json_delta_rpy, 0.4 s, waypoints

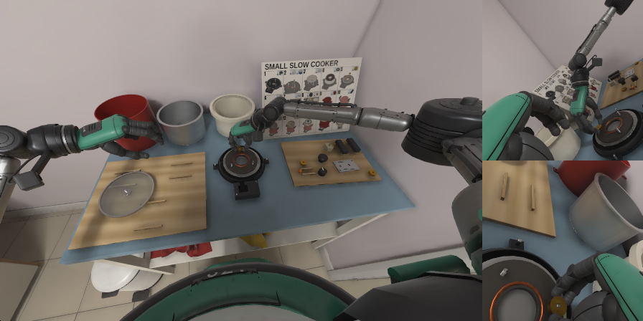R 523 -81 50, 1 -2 -100, 51 86 -1, 17, tips 14 32 124, 24 64 126, 6 64 125, -10 41 58, -21 40 53. L 426 175 198, 20 -55 -81, -27 77 -58, 46, tips 15 -16 125, 24 -77 125, 6 -77 125, -10 -40 66, -21 -39 60. Base. Head -9 48. Camera 102 -12 513, 61 -10 -79, -16 -99 1

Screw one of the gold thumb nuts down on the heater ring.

{"right": {"position": {"x": -1.5, "y": 0.8, "z": -1.2}, "rotation": {"roll": 0.3, "pitch": -0.3, "yaw": -36.2}, "grip": 0.02, "thumb": {"thumb_x": 2.4, "thumb_y": 13.7, "thumb_z": -4.0}, "index": {"index_x": -2.0, "index_y": -9.6, "index_z": -2.5}, "middle": {"middle_x": -0.2, "middle_y": -6.6, "middle_z": -2.2}, "ring": {"ring_x": -1.0, "ring_y": 1.2, "ring_z": -2.5}, "little": {"little_x": 0.1, "little_y": 0.8, "little_z": -1.3}}, "left": {"position": {"x": 0.3, "y": -0.3, "z": -0.1}, "rotation": {"roll": 0.1, "pitch": 0.0, "yaw": 0.0}, "thumb": {"thumb_x": 0.3, "thumb_y": 0.3, "thumb_z": 0.0}, "index": {"index_x": 0.0, "index_y": 0.8, "index_z": 0.0}, "middle": {"middle_x": 0.0, "middle_y": 0.8, "middle_z": 0.0}, "ring": {"ring_x": 0.0, "ring_y": 0.0, "ring_z": -0.2}, "little": {"little_x": 0.2, "little_y": 0.0, "little_z": 0.1}}, "base": {"forward": 0.1, "left": 0.0, "turn_left": 0.0}}
